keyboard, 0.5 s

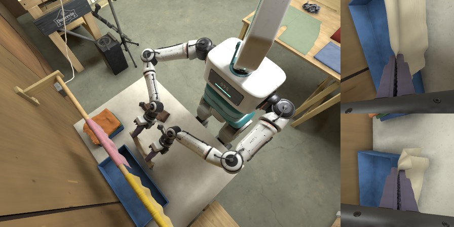R -259 1019 327, -59 70 -39, 59 71 38, 2. L -167 1019 185, -60 71 -38, 59 71 38, 2. Base. Camera 1152, -3 91 42, 100 4 0

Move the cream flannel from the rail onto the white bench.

R> d8 f17 w6 i1 x2 L> d8 f18 w5 k1 x2
